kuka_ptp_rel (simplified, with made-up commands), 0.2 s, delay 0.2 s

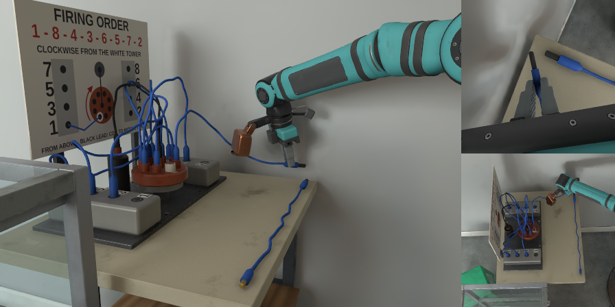R joints 56 22 83 -19 74 -69, 454 -717 867, -24 -20 -95, -32 94 -12, 10. Camera 571 387 1142, 5 -97 -22, -100 -5 0

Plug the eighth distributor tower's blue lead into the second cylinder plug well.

PTP_REL {A1 0.30, A2 -1.46, A3 -2.13, A4 7.40, A5 -0.24, A6 -0.66}
GRIP(0.0)
